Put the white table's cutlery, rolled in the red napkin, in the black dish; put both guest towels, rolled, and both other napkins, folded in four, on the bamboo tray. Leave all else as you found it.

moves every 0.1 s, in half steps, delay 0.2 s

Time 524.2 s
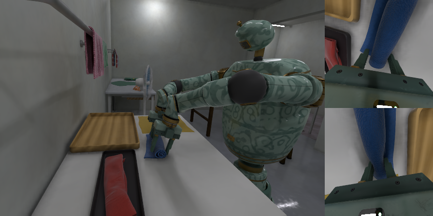C516 R496596450484599495404483478029e523540524 L500593412473596496594527522052e555515359

hold
L500498500500500500497
L500498500
L500498500500500500497
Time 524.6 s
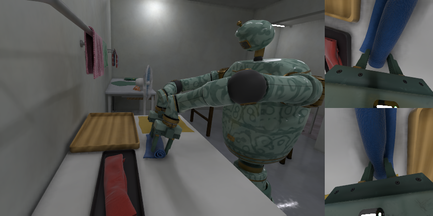C516 R496596450484599495404483478029e523540524 L500594412473596496594528522046e555515360

hold
L503500499500500500497
L502500501
L500500500500500500497
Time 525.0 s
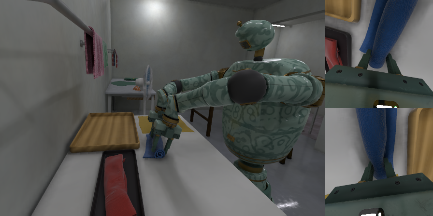C516 R496596450484599495404483478029e523540524 L500593412473596496594528522040e555515359

L500498500
L500498500500500500497
hold
L502500501500500500497
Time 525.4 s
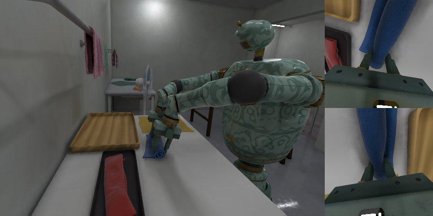C516 R496596450484599495404483478029e523540524 L500593412473596496594528522034e555515359

hold
L503500499500500500497
hold
L500498500
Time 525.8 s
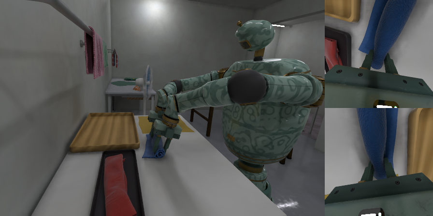C516 R496596450484599495404483478029e523540524 L500593413473596496594528522029e555515359

hold
hold
L500500500
L500502500
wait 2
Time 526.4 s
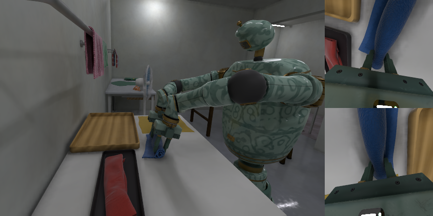C516 R496596450484599495404483478029e523540524 L500594412473596496594528522029e554515360

L503500499
L503502499
L500502500
L500502500
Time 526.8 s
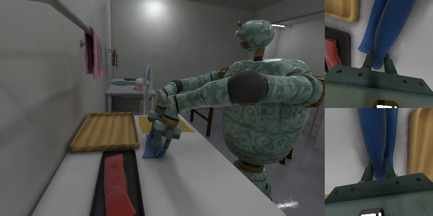C516 R496596450484599495404483478029e523540524 L501594412473596496594528522029e555515359

hold
hold
L500500500
L500502500
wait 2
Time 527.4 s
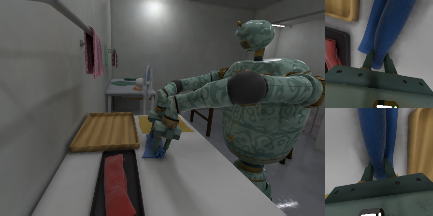C516 R496596450484599495404483478029e523540524 L500594412473596496594528522029e554516360

hold
R508498502500500496500 L510498503501500494500
R514496503501500489500 L519496503502500488500
R525496504503500481500 L528494506504500480500
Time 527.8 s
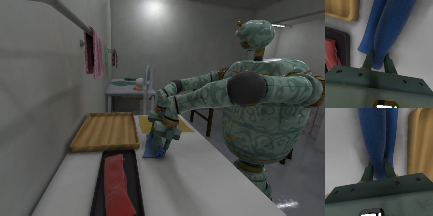C516 R497595451485599495404484478029e523540524 L501595413474597496594526522029e554515360

R531494506505500478500 L536496508505500473500
R535494508506500476500 L540496510506500472500
R537496507505500473500 L541496509506500472500
R539496508505500473500 L541496509507500470500
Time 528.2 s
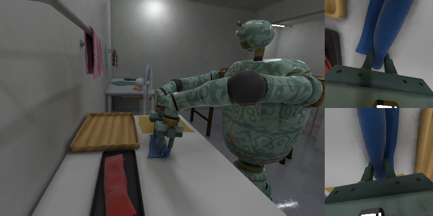C516 R503594452500600498403500478029e522537523 L508594414492600500597508522029e554515360

R539496508506500476500 L541496509507500470500
R536496508506500476500 L542498511506500472500
R536496508504500475500 L540498510506500472500
R536498508504500475500 L541498509506500472500
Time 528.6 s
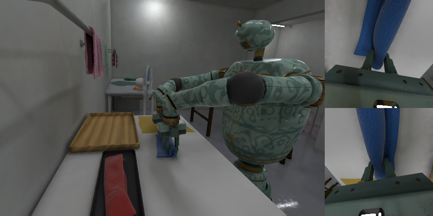C516 R511594454519598503404519478029e522536522 L517593416514599505596486522029e554516361

R536498508506500476500 L541496509506500472500
R537496507506500476500 L540496510506500472500e493506512
R537496507504500475500 L540496510505500473500e493506512
R536498508504500475500 L539498508505500473500e495510509
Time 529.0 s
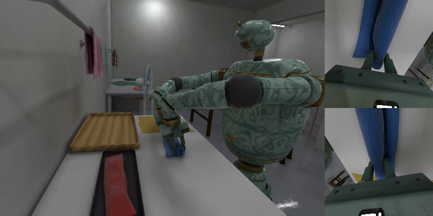C516 R519593456536593507409537479029e521535521 L526593418534593510591464521029e553518362

R536498508506500476500 L539498508505500473500
R537498507505500478500 L539498508504500475500
R535496508504500480500 L536498508504500480500
R530498507503500481500 L530498507504500484500
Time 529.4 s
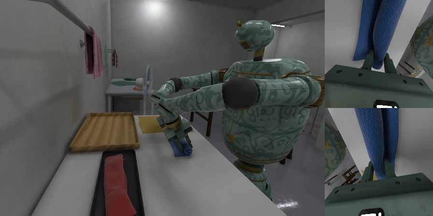C516 R526593457552585510417553481029e521536520 L534592420552585513582447519029e552520364

R520498504502500488500 L522498505502498488500
R512500502501500494500 L512498502e501512498
L504498500501500498500
hold
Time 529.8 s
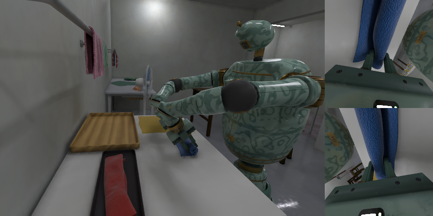C516 R531593458560579512423561482029e521537519 L538592421559579515577439518029e552522364

hold
hold
R500498500500500509512 L502500501
R500496500497500519500
R500494500495500522500
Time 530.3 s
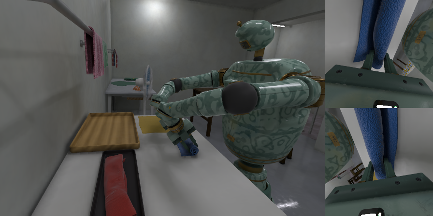C516 R531593458560579512423561482029e521536520 L539592421559579516577439518029e553523363

R500494500495500522500
hold
R503498499498500504500
hold
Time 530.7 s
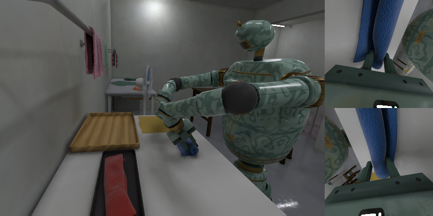C516 R531592458547588509414547480041e522535524 L539592421559579516577439518029e553523363

hold
hold
hold
R500500500499500506519
R500500500497500514500
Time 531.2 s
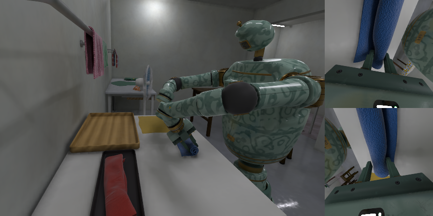C516 R531592458546588509414547480041e522535524 L539592421559579516577439518029e553523363

R500500500495500522500e505506516
R498502499495500527500
R496502500494500528500
R496502500493500530500
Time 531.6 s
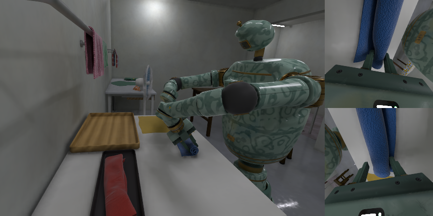C516 R531592458533594506408533479060e522536527 L539592421559579516577439518029e553523363

R498504499494500531500
R498504499495500529500
R496504500494500528500
R496504500493500530500
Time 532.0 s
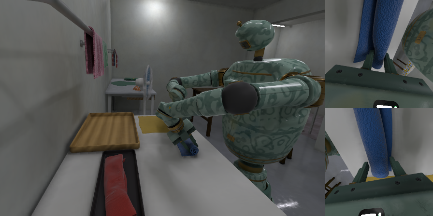C516 R530593458510599501403510478060e523536530 L539592421559579516577439518029e553523363

R496504498493500530500
R496504498494500528500
R496502500496500523500
R497500501498500517500
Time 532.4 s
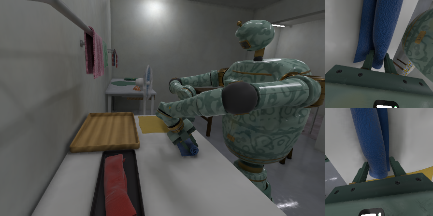C516 R529594458488599495403488478060e524537532 L539592421559579516577439518029e553523363

R500500500497500510500
hold
hold
R501500498500500500497
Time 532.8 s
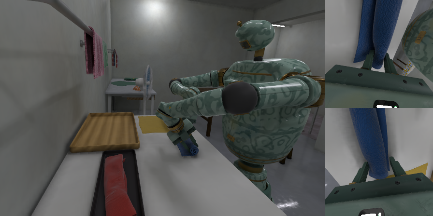C516 R528594458480598493405479479060e524538533 L539592421559579516577439518029e553523363

hold
R500500500500500500497
hold
R502500501500500500497
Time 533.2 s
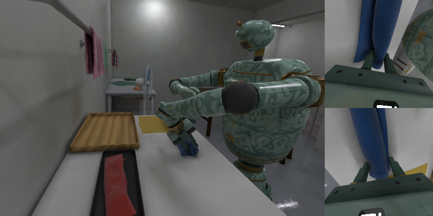C516 R528595458480598493405479478055e524538532 L539592421559579516577439518029e553523363

hold
R500500500500500500497
hold
R500500500500500500497
